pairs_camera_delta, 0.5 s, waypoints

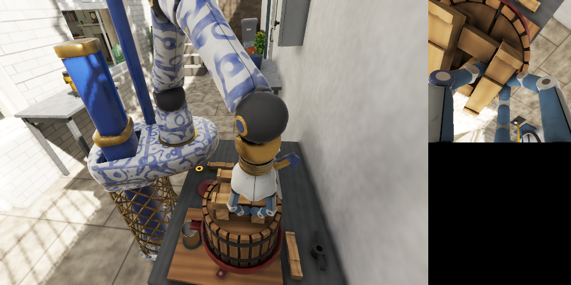R 85 146 448, 7 72 69, -15 69 -71, 25, tips 0 -30 147, 8 14 140, -8 14 141. Base. Camera 701, -8 -81 -58

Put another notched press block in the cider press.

position x=+16 y=-42 z=-26 rotation rx=-0.1 ry=+2.6 rz=+3.1 grip=+30 thumb thumb_x=+0 thumb_y=-6 thumb_z=-1 index index_x=+21 index_y=+4 index_z=+6 middle middle_x=-22 middle_y=+5 middle_z=+5 | base forward=+0 left=+0 turn_left=+0.0
